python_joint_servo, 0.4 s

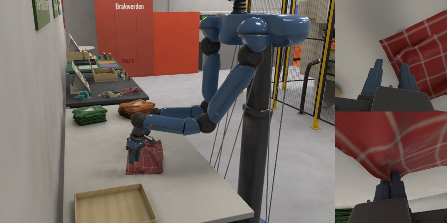R joints 12 -6 97 -9 -55 -164, 511 -336 24, 55 -25 -80, 42 91 0, 6. L joints -18 24 75 5 -91 -30, 585 36 79, 12 -12 -99, -74 -67 0, 29. Torso joints 736. Base. Camera 830 1440 800, -27 -91 -31, -96 29 0
right.servo_j([0.206, -0.107, 1.692, -0.162, -0.957, -2.867])
right.gripper.move(0.006)
left.servo_j([-0.309, 0.424, 1.306, 0.082, -1.581, -0.519])
left.gripper.move(0.029)
torso.move(0.736)
base.move(0.000, 0.000, 0.000)

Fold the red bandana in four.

right.gripper.move(0.007)
left.servo_j([-0.369, 0.439, 1.267, -0.001, -1.592, -0.751])
left.gripper.move(0.032)
